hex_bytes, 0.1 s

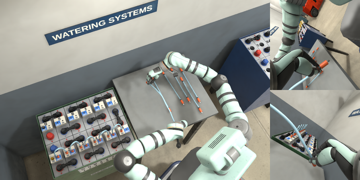R 114 1367 719, -25 92 -32, -92 -33 -23, 0, tips 12 31 105, 13 47 106, 6 37 52. L 259 1366 453, -23 95 22, -83 -8 -55, 0, tips 13 -30 105, 14 -46 106, 6 -38 52. Base. Camera 2394, 2 90 44, 100 -2 0

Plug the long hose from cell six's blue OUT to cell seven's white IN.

804807802800800800FFF8008008008008008008008008008028087FF8067FE7FEFFF80080080080080080080080080083E8F281E
